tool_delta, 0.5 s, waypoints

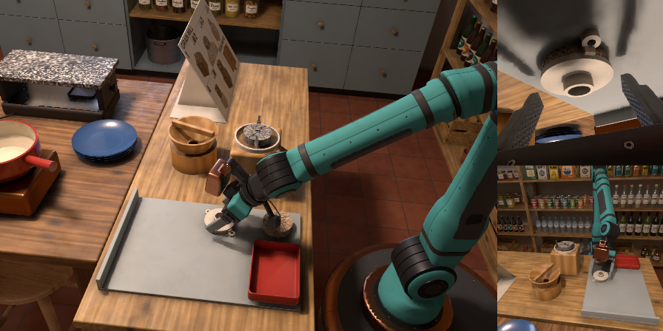R -27 813 782, -57 79 22, -36 0 -93, 88. Camera 860, 3 64 77, 100 -5 0

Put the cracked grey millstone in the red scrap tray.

R415476386506500509500
